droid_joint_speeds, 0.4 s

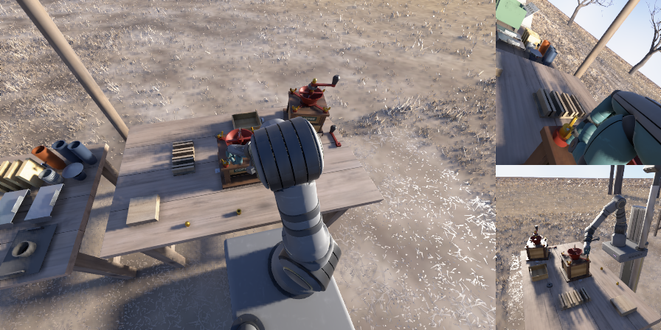R joints -41 21 -45 130 100 53 -118, 448 126 942, 5 31 -95, 73 64 25, 0, tips 18 37 68, 14 43 105, 5 37 62. Torso joints 563. Base. Head -11 54. Camera 14 143 1525, 57 -12 -81, -20 -98 0

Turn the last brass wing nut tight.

[-0.06, -0.07, -0.01, 0.05, 0.07, -0.13, -0.14, 1.00, 0.000, 0.000, 0.000, 0.001, -0.005, -0.003, 0.000, 0.000, 0.000, 0.000, 0.000, 0.000, 0.000, 0.00, 0.00]
